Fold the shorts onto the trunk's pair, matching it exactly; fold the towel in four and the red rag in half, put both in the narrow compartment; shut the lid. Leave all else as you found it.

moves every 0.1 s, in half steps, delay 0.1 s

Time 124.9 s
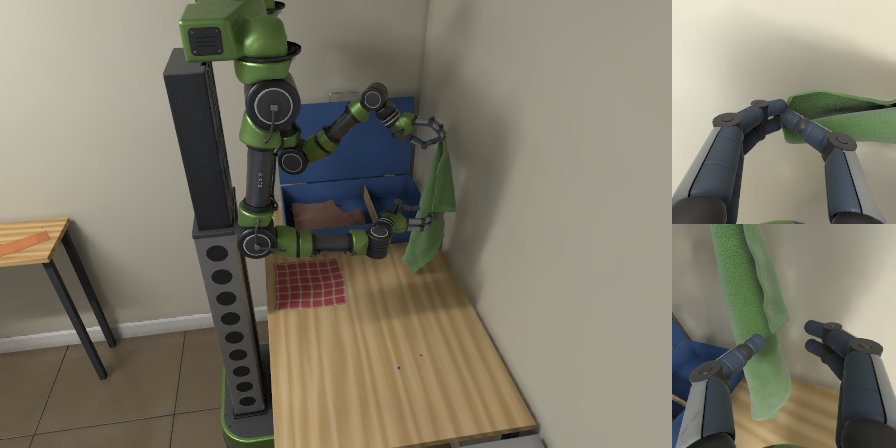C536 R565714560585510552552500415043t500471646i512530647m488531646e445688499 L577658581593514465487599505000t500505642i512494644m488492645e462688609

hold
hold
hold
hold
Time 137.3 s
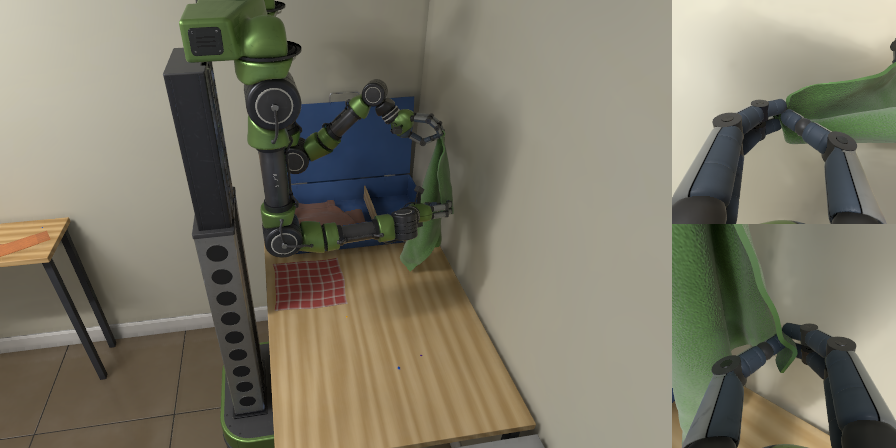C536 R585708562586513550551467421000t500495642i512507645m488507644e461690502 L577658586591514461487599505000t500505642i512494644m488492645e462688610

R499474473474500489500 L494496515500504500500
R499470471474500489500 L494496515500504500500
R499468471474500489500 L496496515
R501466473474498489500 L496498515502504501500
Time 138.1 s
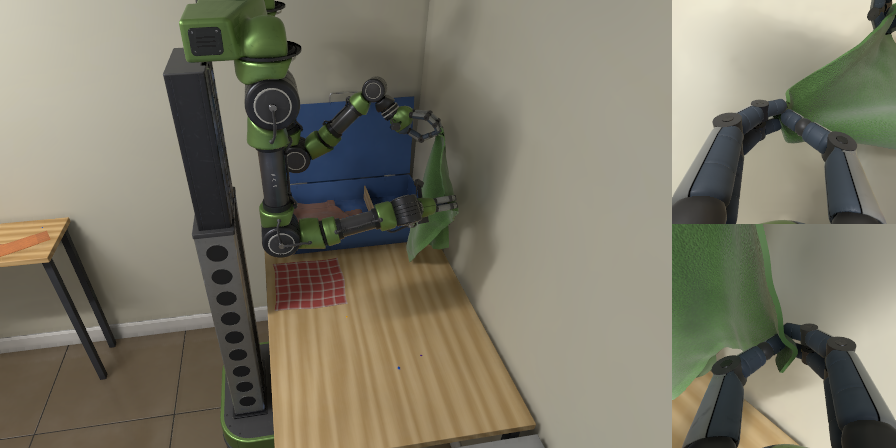C536 R585699553587516547547440435000t500495642i512507645m488507644e460690502 L576657591589514457487599506000t500505642i512494644m488492645e462688612

R499460481474500489500 L496498515500504500500
R498458483474498489500 L496498515
R498458483473498487500 L496498515501504498500
R498454483473500487500m500485493 L496496515501504498500
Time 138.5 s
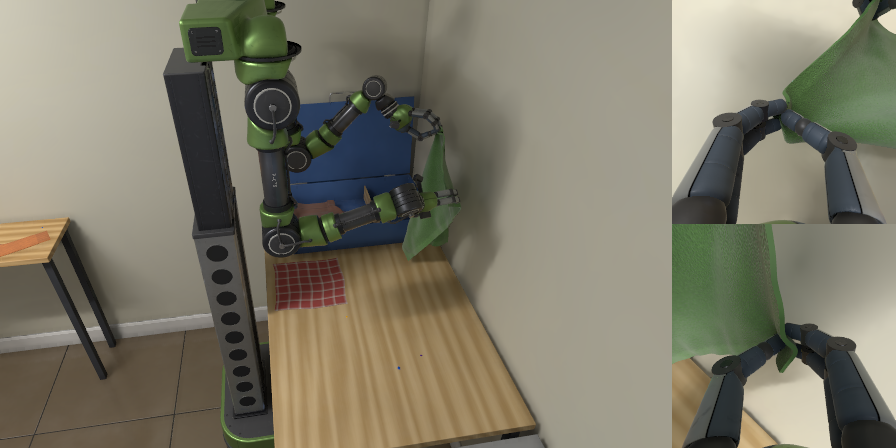C536 R586692549587517545542427446000t500495642i512507645m488507644e461690502 L576657593588514455487599506000t500505642i512494644m488492645e463688613

R498454485473500487500 L496496515500504500500
R498452485474500487500 L494496515500504500500
R497452487474498489500 L496498515500504500500
R497452489474498489500 L496498515
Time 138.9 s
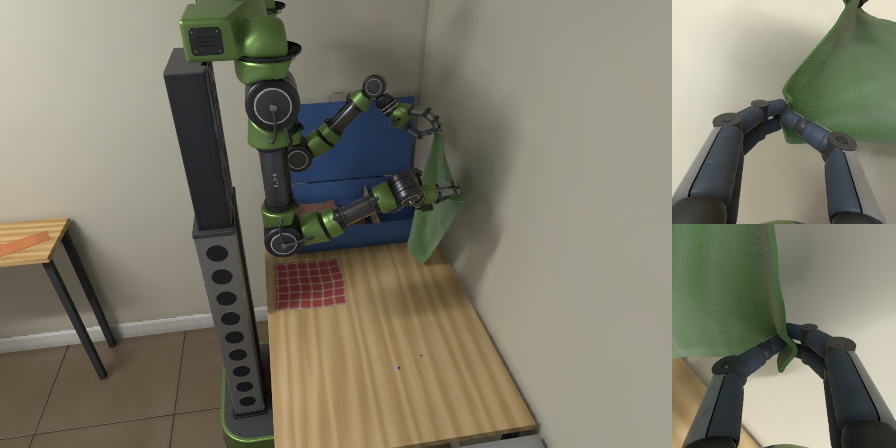C536 R586686547588518543538418456000t500495642i512507645m488507644e462690502 L575657595588514454488599506000t500505642i512494644m488492645e463688613

R496452493474498489500 L496498514502504501500
R495454495476500489500 L496498514500504500500
R495454497476500489500 L496498514500504500500
R497454497478500488500 L496498515500504500500
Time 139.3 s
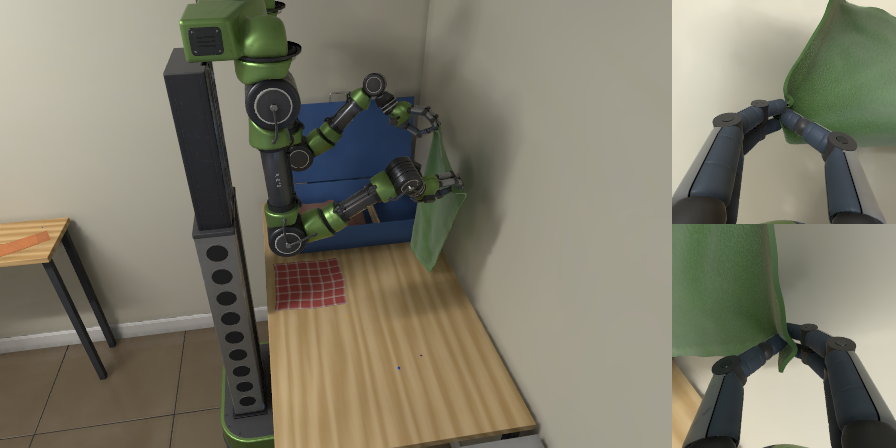C536 R585679546589518542533411469000t500495642i512507645m488507644e465690503 L575657598587514452488599507000t500505642i512494644m488492645e464688614

R496452501476500488500 L494496515
R495452503476498488500 L494496515500504500500
R495452503476498489500 L494498513
R495450503476498489500 L496498514501504498500
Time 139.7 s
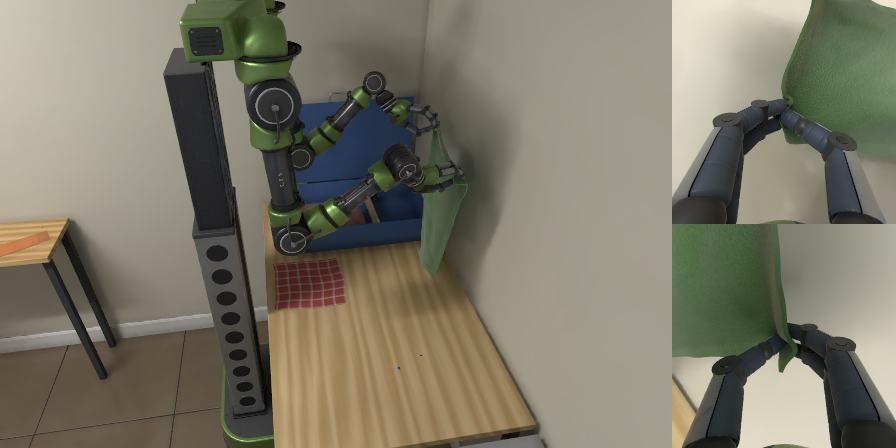C536 R585672546590518540527406480000t500495642i512506645m488507644e467690503 L575657600586514450488599507000t500505642i512494644m488492645e464687615

R495450503476500489500 L496498514
R493452504478500490500 L496498514500504500500
R493456504480500491500 L497498512
R495460505482500491500 L495498511502504501500
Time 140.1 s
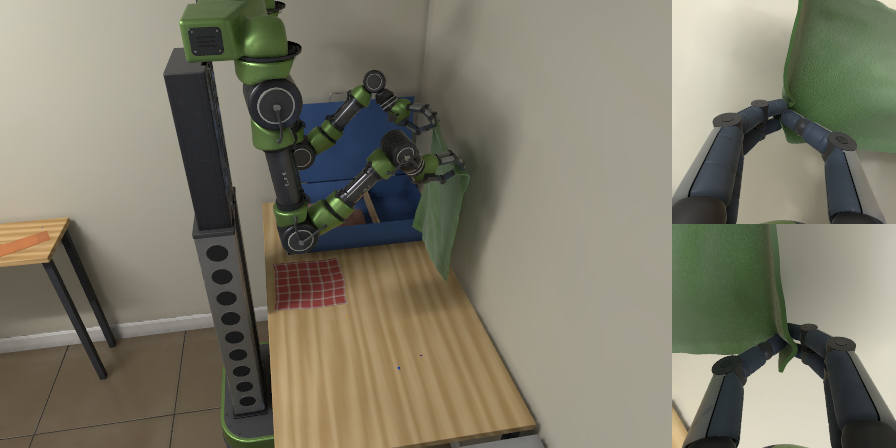C536 R585663546591518538522402495000t500495642i512506645m488507644e473689505 L575657602584513448488599507000t500505642i512494644m488492645e465687616

R495464503484500492500 L496498509
R495468503486500492500 L496498509
R496476501489498495500
R496484501493498496500 L497498503
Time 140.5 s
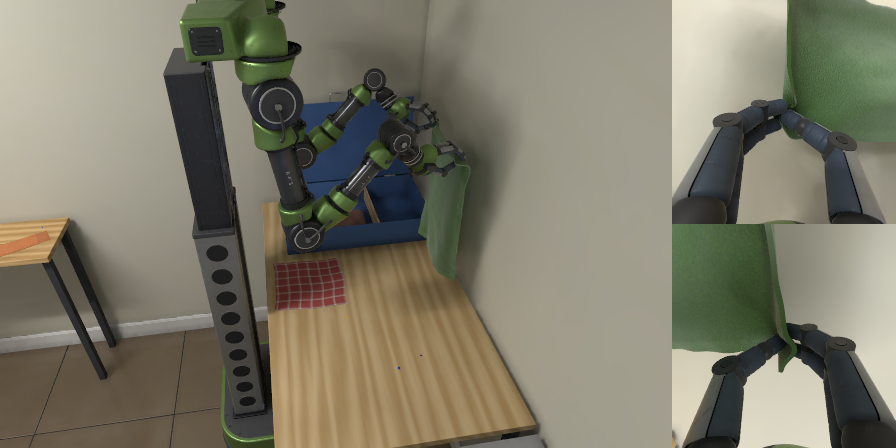C536 R584658547592517536517402504000t500495642i512506645m488507644e476689507 L574657604584514447488599508000t500505642i512494644m488492645e466687617

R498490499
R498494499498500499500
hold
hold
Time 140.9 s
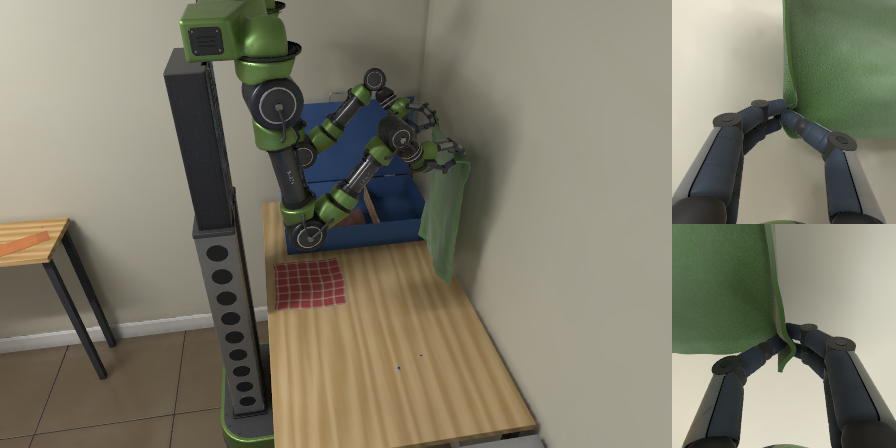C536 R584657547591517537516402506000t500495642i512506645m488507644e476689507 L574657604584514447488599508000t500505642i512494644m488492645e466687617

hold
hold
hold
hold
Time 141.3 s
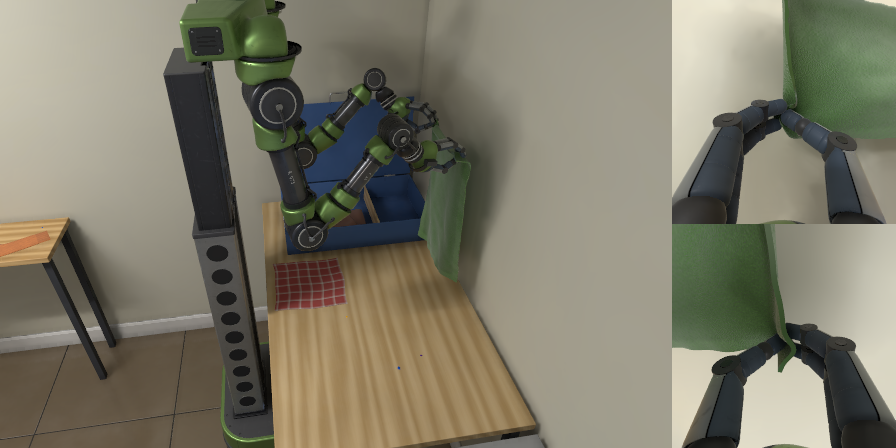C536 R584657547591518536517402506000t500495642i512506645m488507644e477689507 L574657604584514447488599508000t500505642i512494644m488492645e466687617

hold
hold
hold
hold
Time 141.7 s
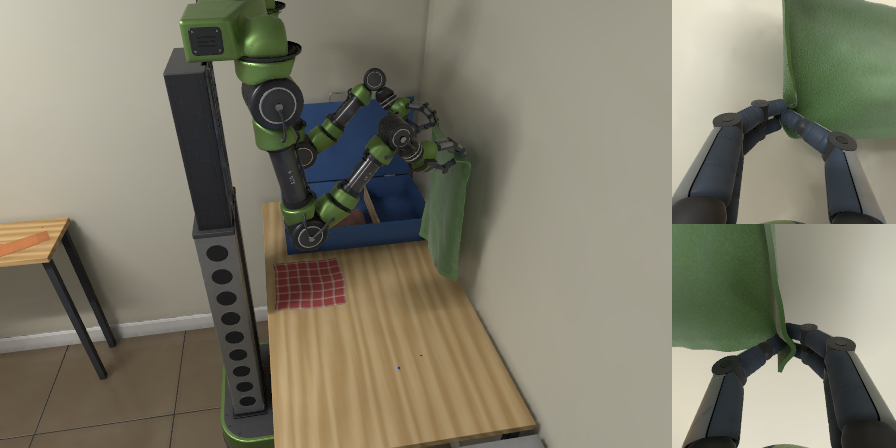C536 R584657547591518536517402506000t500495642i512506645m488507644e477689507 L574657604584514447488599508000t500505642i512494644m488492645e466687617

hold
hold
hold
hold
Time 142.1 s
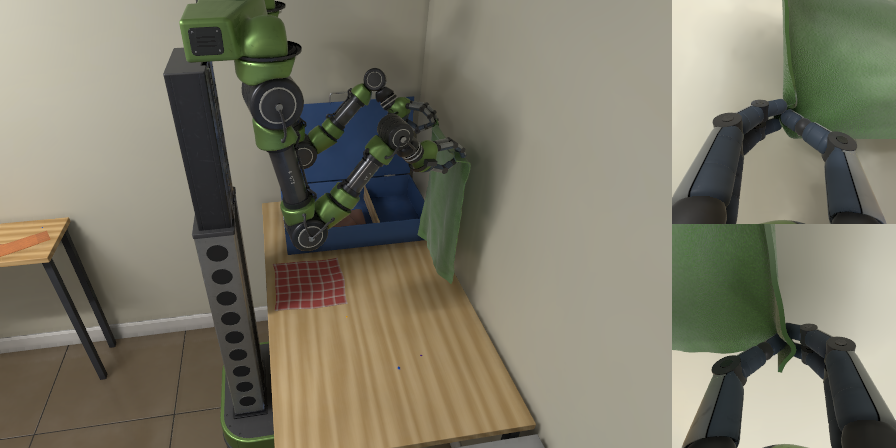C536 R584657547591518536517402506000t500495642i512506645m488507644e477689507 L574657604584514447488599508000t500505642i512494644m488492645e466687617

hold
hold
hold
hold
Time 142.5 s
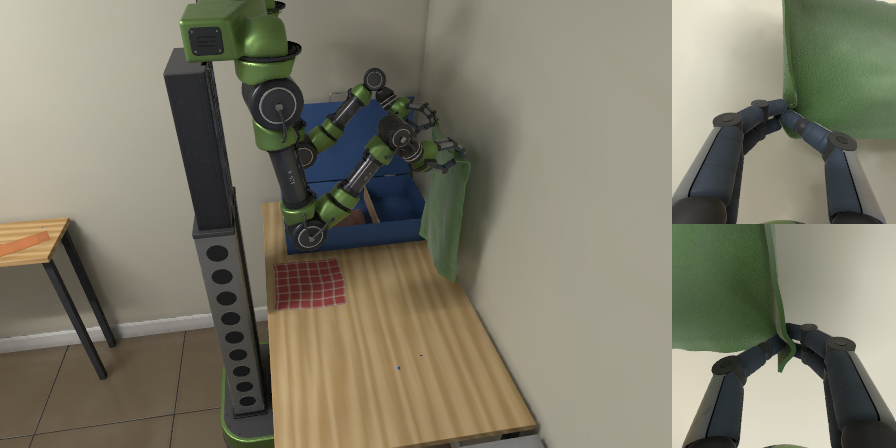C536 R584657547591518536517402506000t500495642i512506645m488507644e477689507 L574657604584514447488599508000t500505642i512494644m488492645e466687617

hold
hold
hold
hold
